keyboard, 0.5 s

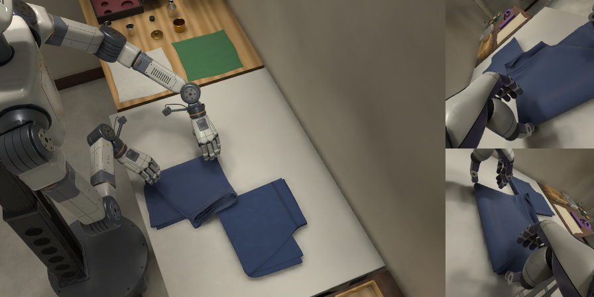R -289 1481 891, 14 99 -5, 93 -15 -33, 57, tips 15 11 124, 21 82 126, 4 83 125, -13 83 121, -28 86 109. L -90 1480 981, 6 99 -12, -40 14 90, 57, tips 15 -11 124, 21 -83 125, 4 -83 125, -12 -84 122, -28 -85 109. Base. Camera 1559, -1 83 56, 100 1 0

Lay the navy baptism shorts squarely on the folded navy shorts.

R> d4 f2 w3 e4 L> f8
